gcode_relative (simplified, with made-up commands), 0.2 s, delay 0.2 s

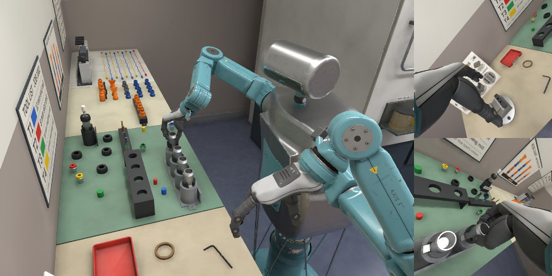R 470 -241 981, 0 -2 -100, 78 -62 1, 23, tips 15 27 124, 25 65 125, 7 65 125. L 339 411 1181, 0 0 -100, -100 0 0, 96, tips 15 12 123, 21 -106 124, 4 -106 125. Base. Camera 531 778 1604, -16 -84 -52, -99 17 4

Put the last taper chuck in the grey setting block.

T1 G91 G1 X0.3 Y0.2 Z-3.4 A0.0 B0.0 C0.0 S8.4
